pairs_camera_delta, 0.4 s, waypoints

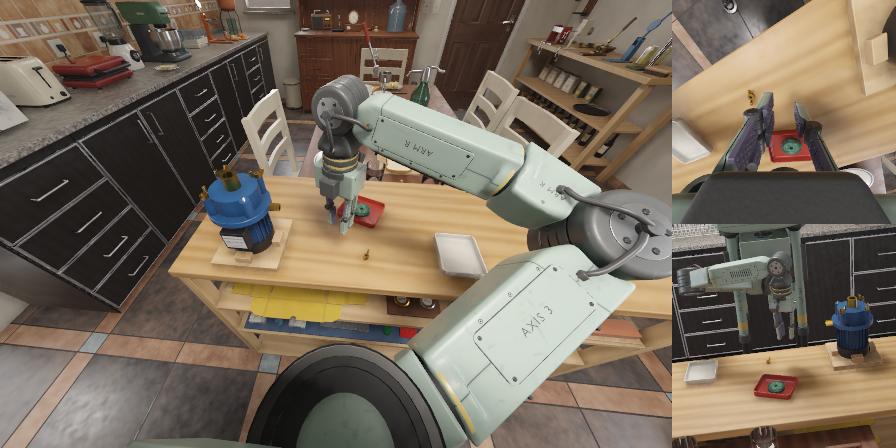R 7 -9 514, 0 69 73, -84 -39 37, 26. Base. Head 5 47. Camera 489, 0 -68 -73

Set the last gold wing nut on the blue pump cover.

position x=+71 y=+65 z=+40 rotation rx=+0.1 ry=-2.8 rz=-3.4
